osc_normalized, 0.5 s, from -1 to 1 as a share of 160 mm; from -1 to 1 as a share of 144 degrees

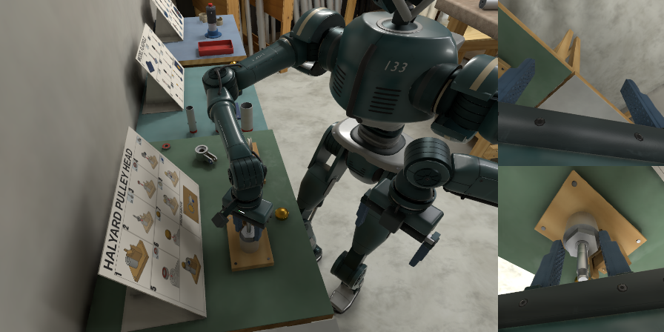R 491 -14 91, -1 -1 -100, 34 -94 1, 44. L 350 248 214, -1 -1 -100, 0 100 -1, 110. Base. Camera 773 333 746, -46 -55 -69, -75 66 -2

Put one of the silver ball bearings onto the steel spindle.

[0.007, -0.192, 0.455, 0.000, -0.001, -0.002, 0.19, 0.000, 0.000, 0.000, 0.000, 0.000, 0.000, -1.00, 0.000, 0.000, 0.000]
